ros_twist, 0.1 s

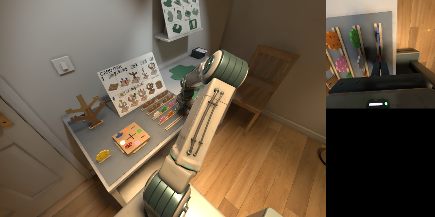R 334 -440 41, 0 0 -100, -100 -1 0, 3. Base. Camera -18 92 684, 51 -50 -70, -70 -72 0

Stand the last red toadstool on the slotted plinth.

twist: {linear: {x: 0.013, y: 0.084, z: 0.096}, angular: {x: 0.00, y: 0.00, z: 0.00}}
gripper: {position: 0.000}
cmd_vel: {linear: {x: 0.000, y: 0.000}, angular: {z: 0.00}}
